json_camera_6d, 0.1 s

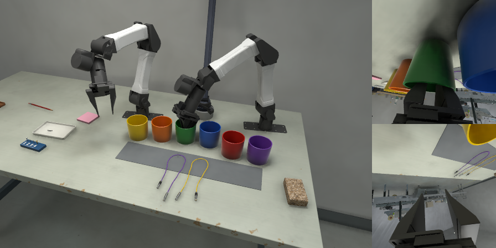R -309 -44 992, 22 96 -18, 95 -17 26, 50. L 0 27 1118, -46 84 28, 45 50 -74, 18. Camera 691, 2 -83 -55
{"right": {"position": [-0.309, -0.044, 0.992], "rotation": [-0.218, 0.227, 0.949, 0.952, -0.167, 0.258], "gripper": 0.050}, "left": {"position": [0.000, 0.027, 1.118], "rotation": [0.762, 0.211, 0.612, 0.454, 0.499, -0.738], "gripper": 0.018}}

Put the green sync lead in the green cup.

{"right": {"position": [-0.309, -0.044, 0.992], "rotation": [-0.218, 0.226, 0.949, 0.951, -0.168, 0.258], "gripper": 0.050}, "left": {"position": [0.003, 0.019, 1.113], "rotation": [0.759, 0.215, 0.614, 0.457, 0.497, -0.738], "gripper": 0.018}}
